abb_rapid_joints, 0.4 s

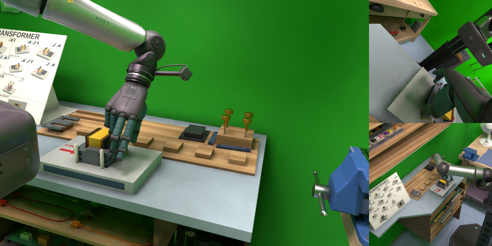R joints -36 81 -66 85 53 96 128, 457 -31 70, -2 13 -99, -99 -15 0, 82, tips 15 11 125, 23 119 118, 4 96 125, -10 40 66, -21 39 60. Torso joints 824. Base. Camera -103 -341 361, 89 29 -34, 33 -94 6
MoveAbsJ [-35.9,81.1,-66.2,85.2,53.3,95.5,127.7], vmax, fine, tool0;
g_MoveTo 81.8;
Set_thumb [15.2,10.9,124.8];
Set_index [22.7,119.0,118.1];
Set_middle [4.0,96.4,125.4];
Set_ring [-9.8,40.4,65.9];
Set_little [-21.4,39.4,59.7];
Set_torso [824.1];
Set_base [0.0,0.0,0.0];

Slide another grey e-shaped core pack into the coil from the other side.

MoveAbsJ [-36.8,81.0,-65.7,84.8,53.4,96.4,129.5], vmax, fine, tool0;
g_MoveTo 84.3;
Set_thumb [14.0,6.9,124.7];
Set_index [22.8,120.7,117.6];
Set_middle [3.7,94.8,124.9];
Set_ring [-9.8,39.8,65.5];
Set_little [-21.3,39.4,59.8];
Set_base [0.2,0.0,0.0];
